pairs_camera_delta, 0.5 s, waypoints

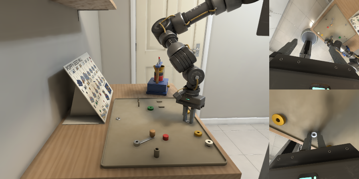R 240 135 796, 1 94 34, -73 -23 65, 20. L 240 -291 345, 1 94 34, -51 -29 81, 110. Base. Camera 1275, -1 -94 -34

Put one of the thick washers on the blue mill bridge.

R: position x=-48 y=-158 z=+100 rotation rx=+0.3 ry=+0.7 rz=+0.0 grip=-10 | L: position x=-1 y=+0 z=+0 | base forward=+0 left=+0 turn_left=+0.0
